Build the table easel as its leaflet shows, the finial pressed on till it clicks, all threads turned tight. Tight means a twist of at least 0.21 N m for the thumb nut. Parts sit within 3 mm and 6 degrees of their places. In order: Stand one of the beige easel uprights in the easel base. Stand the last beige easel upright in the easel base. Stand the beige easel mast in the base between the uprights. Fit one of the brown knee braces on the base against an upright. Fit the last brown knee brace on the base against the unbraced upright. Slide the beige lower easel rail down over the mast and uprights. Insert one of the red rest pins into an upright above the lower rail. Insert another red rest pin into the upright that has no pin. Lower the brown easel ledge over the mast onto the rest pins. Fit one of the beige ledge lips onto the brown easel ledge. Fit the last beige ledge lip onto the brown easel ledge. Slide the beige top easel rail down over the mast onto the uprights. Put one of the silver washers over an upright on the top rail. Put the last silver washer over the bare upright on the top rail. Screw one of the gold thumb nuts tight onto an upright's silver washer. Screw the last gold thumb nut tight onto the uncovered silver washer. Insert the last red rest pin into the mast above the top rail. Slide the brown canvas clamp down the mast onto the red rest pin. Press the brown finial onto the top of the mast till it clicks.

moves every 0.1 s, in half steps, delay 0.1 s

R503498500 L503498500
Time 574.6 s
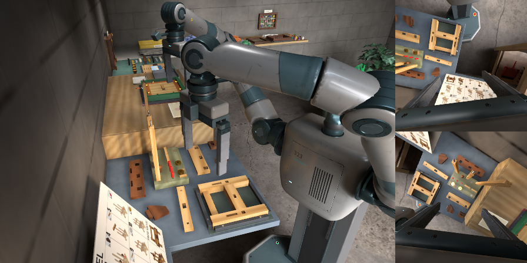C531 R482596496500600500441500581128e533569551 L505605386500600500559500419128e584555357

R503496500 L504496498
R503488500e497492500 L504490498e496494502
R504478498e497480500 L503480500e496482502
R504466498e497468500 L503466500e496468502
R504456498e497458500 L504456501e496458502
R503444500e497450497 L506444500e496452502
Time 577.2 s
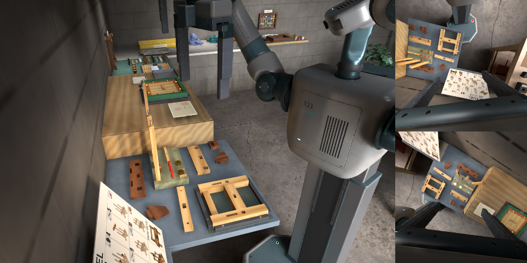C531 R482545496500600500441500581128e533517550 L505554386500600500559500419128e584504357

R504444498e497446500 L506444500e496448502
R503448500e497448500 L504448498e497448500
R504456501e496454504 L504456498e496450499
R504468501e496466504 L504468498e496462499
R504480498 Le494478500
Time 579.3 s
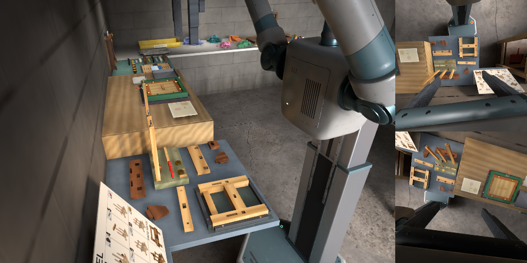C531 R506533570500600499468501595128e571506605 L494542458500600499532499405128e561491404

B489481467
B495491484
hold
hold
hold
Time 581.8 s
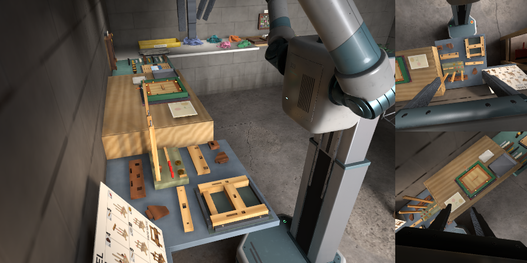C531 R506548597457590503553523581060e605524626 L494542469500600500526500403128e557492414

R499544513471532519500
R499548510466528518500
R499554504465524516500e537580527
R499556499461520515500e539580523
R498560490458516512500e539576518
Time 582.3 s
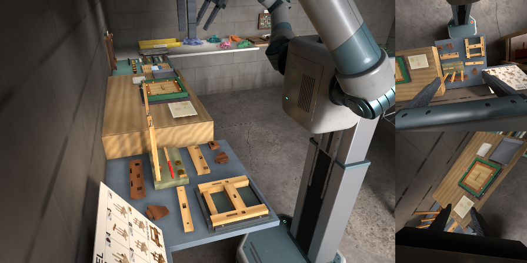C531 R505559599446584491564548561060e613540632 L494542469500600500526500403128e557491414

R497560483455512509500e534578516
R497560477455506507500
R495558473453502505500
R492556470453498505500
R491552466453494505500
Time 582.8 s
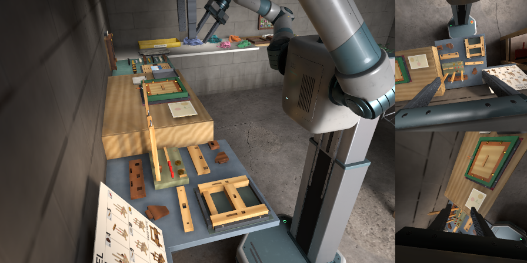C531 R503572595441573467563568538060e619556635 L494542469500600500526500403128e557492414

R488548463453492505500
R485542461455490504500
R482538461455488504500
R476534461456486505500
R472530462455486507500
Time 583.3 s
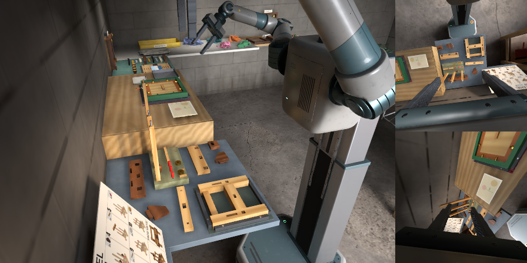C531 R499582587442556440559579517060e619570637 L494542469500600500526500403128e557492413

R467526465456484508500
R461522466456484508500
R451518467456484508500
R438516469456484508500
R423514468459482508500
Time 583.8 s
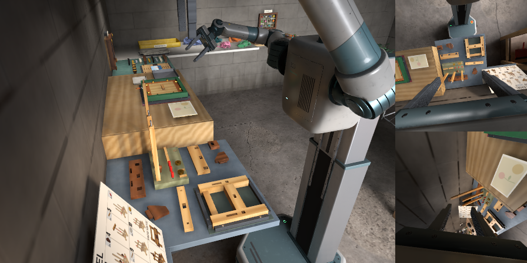C531 R490587580448530420553585497060e608583639 L494542469500600500526500403128e557491413

R407512464463480504500
R396508456469478498500 L501500499500500500460
R393502442480474489500 L496512496500500500460
R398496430493472482500 L487528493500500500460
R416492420507472476500 L473556491500500500460
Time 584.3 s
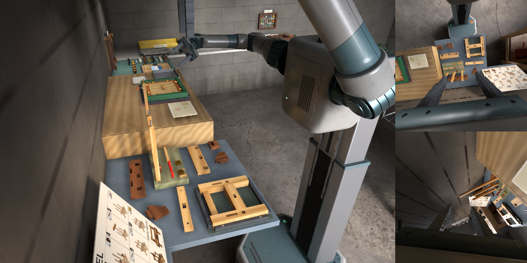C531 R469589571464513407558581490060e578582639 L493544469500600500526500403068e556492413

R436492417518474473500 L460580490500500500476
R457494417525476471500 L450598488e452542498
R471496423530478471500 L446608490e450548500
R483496428533482474500 L442612489e448552503
R490498432536484474500 L442614489e445558503
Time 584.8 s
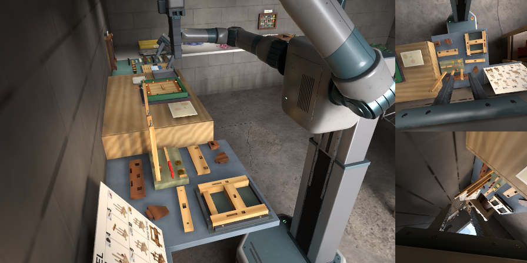C531 R458588554486534407573567514060e551573632 L482564467501600500526499403044e547500411

R496500438539486476500 L442614489501498501500e444562504
R497500442541488478500 L442614489e444566507
R499500449542490482500e424446452 L442614486
R500498453543492483500 L442614486
R502496460546494486500 L443614487
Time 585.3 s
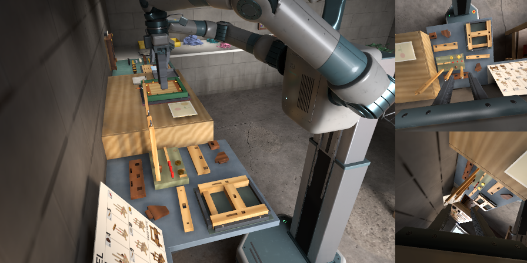C531 R457589542502561420580547538060e535564623 L469588465501600500527500404044e536513412

R504496467546496489500 L443610490
R504494473548496493500 L449600490
R504490479547498495500 L460586490499498501500e464564521
R503486486545498496500 L476560493
R504484490540500499500 L490536496
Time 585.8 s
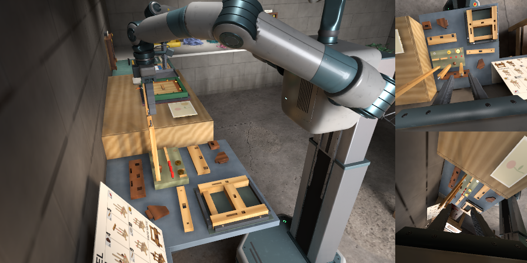C531 R457588537508583445581527552060e525552613 L459609463501600500527499404044e528527414

R504486493531500499500 L499516499
R504488496521500501500
R503492497514500500500
hold
hold
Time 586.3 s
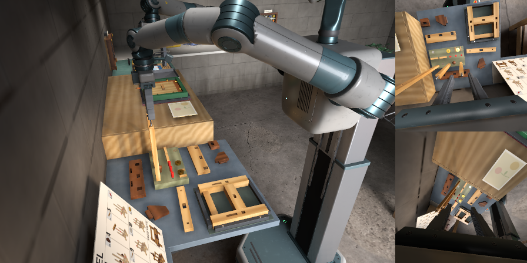C531 R457586536508591459581518556060e521546608 L458611463500600499527499404044e527528414

R504498498500500500500 L503498497
hold
hold
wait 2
R506496494 L507496496
hold
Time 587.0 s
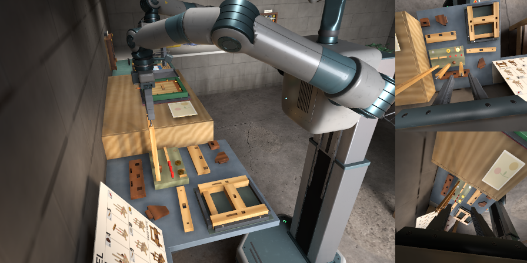C531 R457586536508591459581518556060e521546608 L458611463500600499528499404044e527528414

L507496496
R506496497
hold
hold
L503500497
L503506497
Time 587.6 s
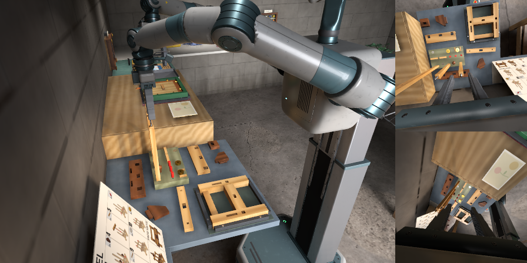C531 R457586536508591459581518556060e522546608 L458611462500600500528499404044e527528414

L503516497
L503532497
L503546497
L501558496
L500562497e479550491
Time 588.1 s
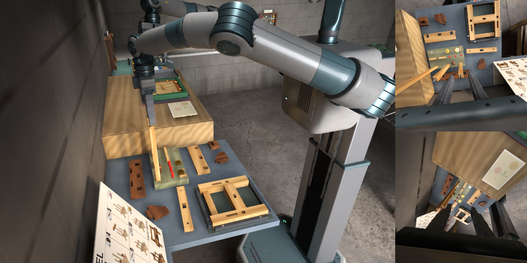C531 R457586536508591459581518556060e522546608 L458618462500600499528499404044e526531413

L501564499
L501564499501502501500
L501558499
L503548497
L503534497
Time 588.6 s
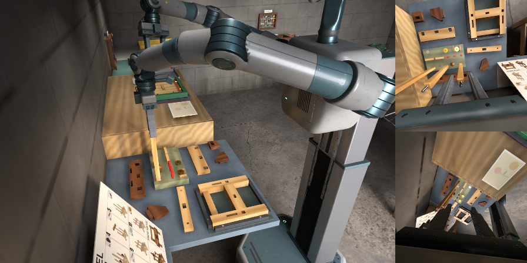C531 R457586536508591459581518556060e522546608 L458631462500600500527500404044e523539411

L504520498
L504510498
hold
hold
L501498499500500500460
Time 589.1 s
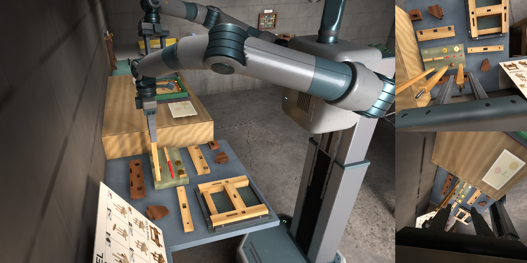C531 R457586536508591459581518556060e522546608 L458634462500600500527500404044e522541411

L501498499500500500460
L501498499500500500460
L504498498
hold
hold
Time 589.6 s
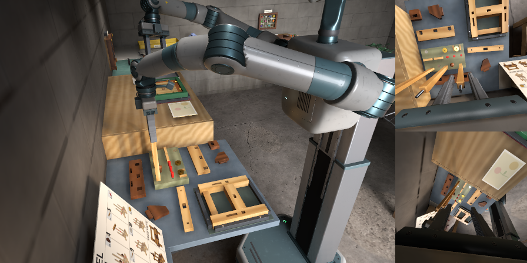C531 R457586536508591459581518556060e522546608 L458634462500600500527500404017e522541411

L503498497500500500483
hold
hold
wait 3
L504496498
L504486498
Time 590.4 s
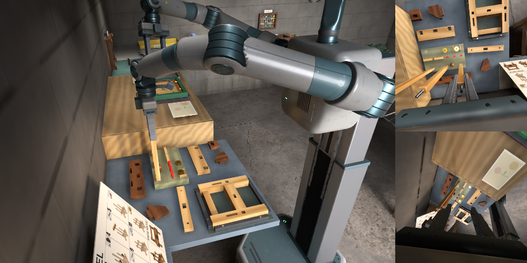C531 R457586536508591459581518556060e522546608 L457634462500600500527500404017e522541411

R504498496500500500484 L504474498
R510498484503502500500 L504454498
R518500467506506500500 L504436498
R528500439513510501500 L503420497
R538504414518514501500e479464464 L504414496e514464511
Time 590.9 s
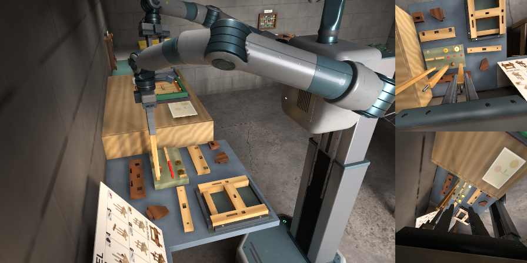C531 R459586532507592462583516554044e521545607 L457625462500600500527500404017e524537411

R539510393521518501500e469452446 L515420490
R536516385523520499500e462448430 L532430481
R521528382524520501500e449454412 L560452466
R506538384524520501500e441458397 L582470451
R485550389524520501500e435466383 L602484440
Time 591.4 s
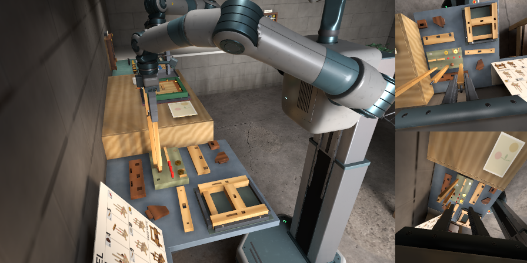C531 R464591509502597478589508544044e513534592 L465612458500600500527500404017e530525404

R469560396524520501500e433474370 L613492434
R457568403524522501500 L619498431
R450570411524520501500 L622502431
R453566425521518501500 L622504431
R460556437516514501500 L622506431500502497500e560466419
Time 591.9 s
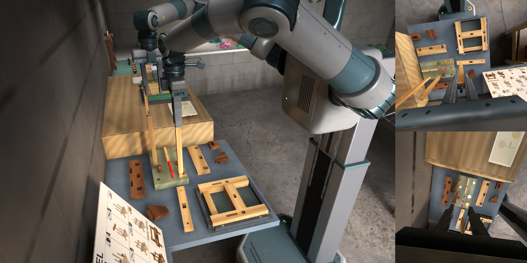C531 R456605489501600495595501532044e500531565 L489612444499600500527500404017e543513384

R475542460510510501500 L619510431
R488526478 L620514432
R497512492 L619518434
L619520434e564486431
L617522432e559502421
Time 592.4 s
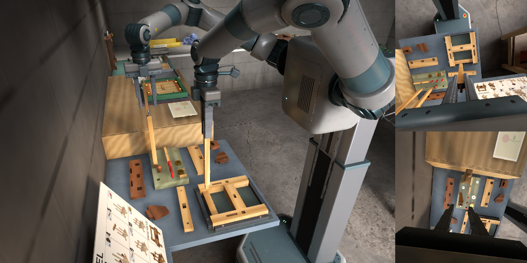C531 R452611483501600500596500527044e497533556 L513615430500600500526500403017e557507368

L617524432e557518411
L613526434e552540400
L606526438e547548404
L587528450e537546424
L564528465e521546440
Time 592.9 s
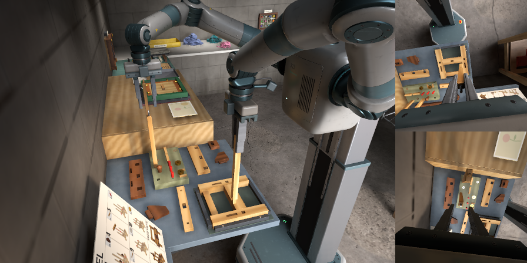C531 R452611483500600499596500527044e497533556 L536621416500600500526500403017e569513349

L539526479e505544460
L520518491e494538475
L507512498e490526487
Le491514495
hold
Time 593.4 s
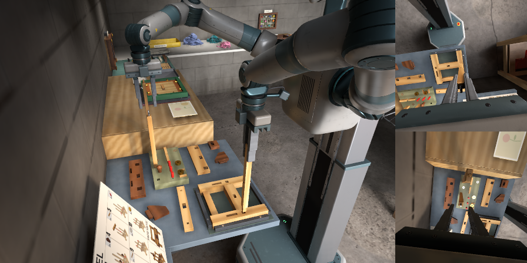C531 R452611483500600499596500527044e497533556 L540625414501600500526500403017e570519344

hold
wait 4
R503498503 L503498503
R502498504 L502498504
hold
hold
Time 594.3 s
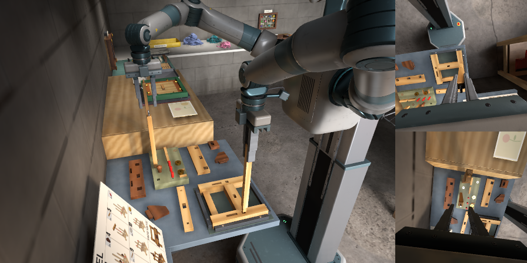C531 R452611484500600499596500527044e497533556 L540625414500600500526500403017e569519344

hold
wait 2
L503500503500500503500
L503504503
L503508503
L501510501
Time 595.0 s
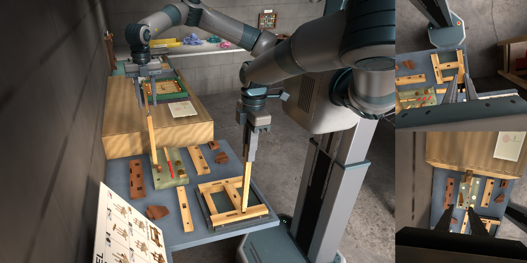C531 R452611484500600499596500527044e497533556 L540626414499600500526500403017e569520344

L501512501
L503512500500502500500
L503512500
L501514501
L501514501
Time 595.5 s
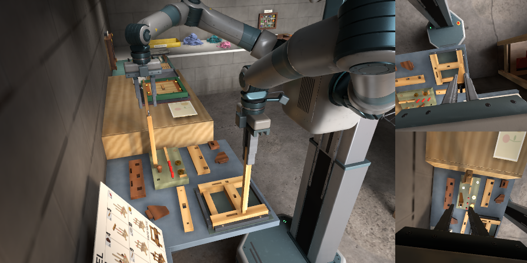C531 R452611484500600499596500527044e497533556 L540629414500600500525500403017e567521344

L501514501
L501512501
L501512501
L501512501
L501514501
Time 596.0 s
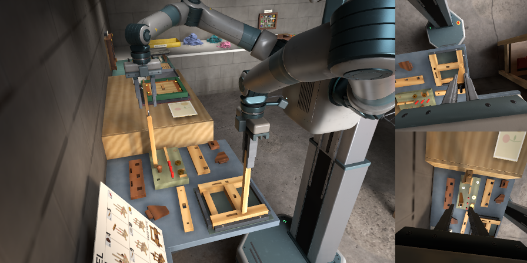C531 R452611484500600499596500527044e497533556 L540632414500600500525500403017e565523344

hold
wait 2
L503498500
hold
hold
L501498501
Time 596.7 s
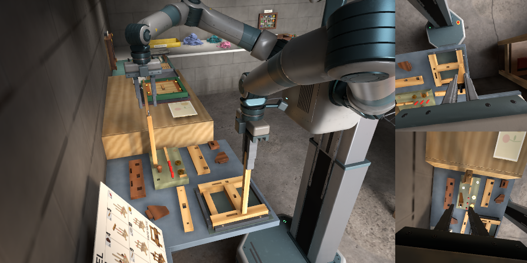C531 R452611484500600499596500527044e497533556 L540633414500600500525500403017e564524344

L501498501500500500510
R503504500
R503512500
R503526500
R503540500
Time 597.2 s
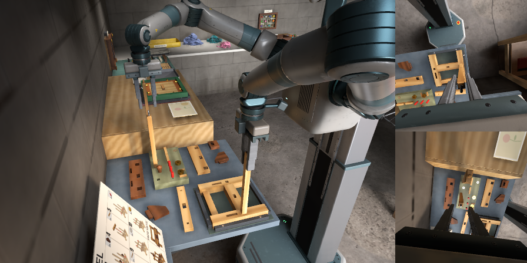C531 R452612484500600500596500528044e496534556 L540633414500600500525500403027e564524344

R500552500 L503494500
R500562500 L503484500
R501564501 L503464500
R503564500 L501442501
R503560500 L503422500e542464496
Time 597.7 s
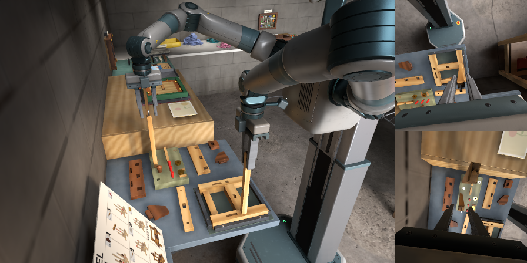C531 R452624483501600500596500527044e494540556 L540630414500600500525500403027e567522344

R503552500e488524489 L503410500e548458496
R503540500 L498410490e552466489
R503526500501500501460 L492414473e555480478
R501516501501500501460 L480426445e560502460
R501506499500500500460 L470438419e564518450
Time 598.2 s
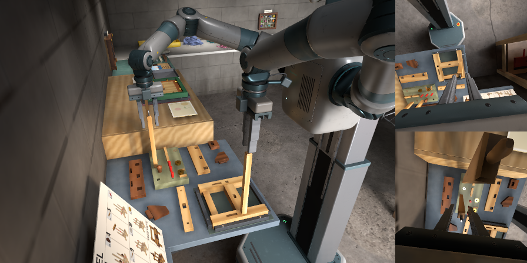C531 R452634484500600500596500527026e492543555 L539612412500600500525500403027e579516340

R501502499500500500482 L462454395e562534443
L456468384e555542445
L453486378e547548448
L452504377e539548454
R503494503 L453520378
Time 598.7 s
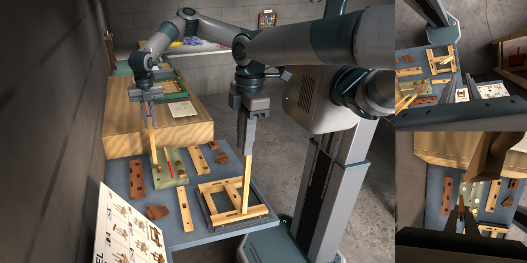C531 R452634483500600501596500527018e492544555 L530604389500600501525501403027e591524329

R503484503 L455532385e517564459
R503462503 L464534402e506568464
R501438501 L474528426
R504418501 L485518455
R504408501 L494508478
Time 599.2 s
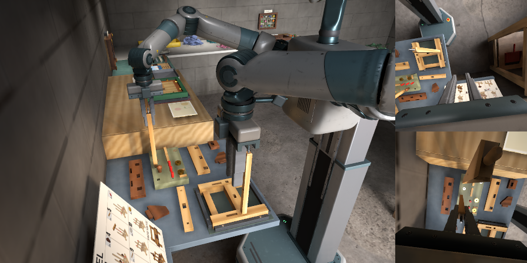C531 R451628483500600500596500528018e494540555 L522610368500600501525501403027e595536322

R518416498
R537432491
R567458479
R595482467500502500500e513468495
R618500458e513468490
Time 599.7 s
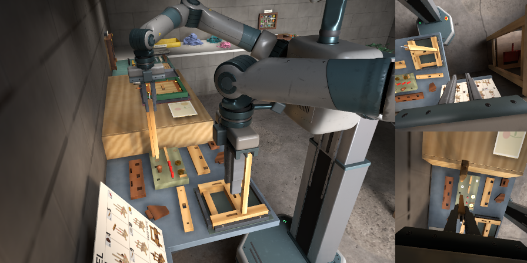C531 R458614481500600500596500527018e497532556 L522611366500600500525500403027e595536322

R631510453e509470481
R636514453e507474476
R638516452e505476466
R638516452e505476457
R638516452e503476448
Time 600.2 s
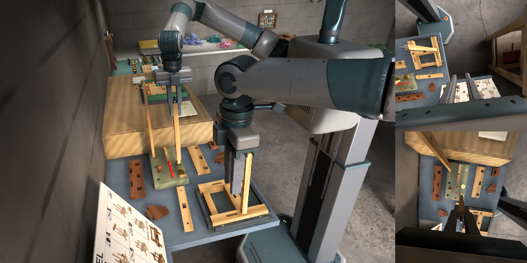C531 R485616471499600500596501527018e499525551 L522611366500600500525500403027e594536322

R638516452e504474438
R638516452499502499500
R636516453
R635516455
R618520461e511480416
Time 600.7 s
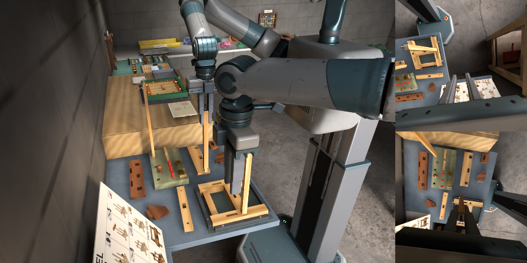C531 R514620460499600500597501526018e501519536 L522611366500600500525500403027e594536322

R594524471
R562524482
R534520491
R514512497
R504506501
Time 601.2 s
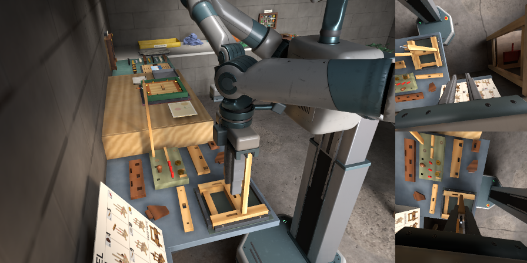C531 R529625455500600500597500526018e503517525 L522611366500600500525500403027e594536322

R503502503
hold
hold
hold
hold
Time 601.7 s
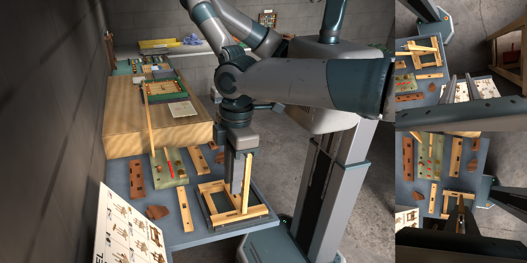C531 R529625455500600500597500526018e503518525 L522611366500600500525500403027e594536322

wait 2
L502498504
R502498504 L502496507
R502498507
hold
R502498504
hold
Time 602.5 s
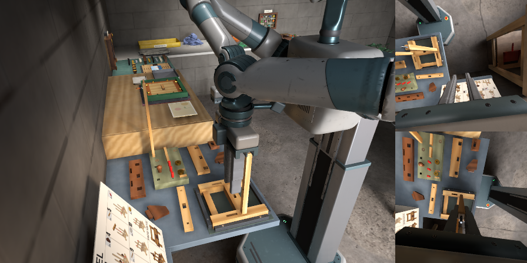C531 R529625455500600500597500526018e502518526 L522611367500600500525500403027e594536322

hold
hold
R500500503
R500504503
R500508503
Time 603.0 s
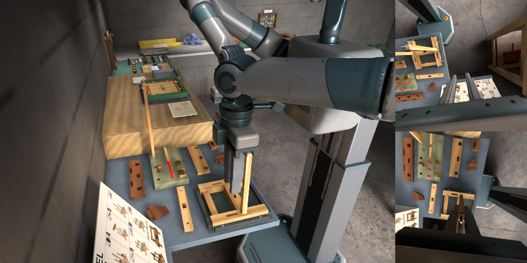C531 R529626455500600500597500526018e502518525 L522611367500600500525500403027e594536322

R500510503
R500512503
R503512503
R503514503
R503514503
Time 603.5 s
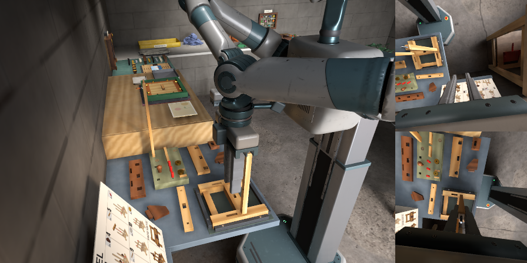C531 R529628455500600500597500526018e501519524 L522611367500600500525500403027e594536322

R502514504
R500512503
R500512503
R501512501
R503514503
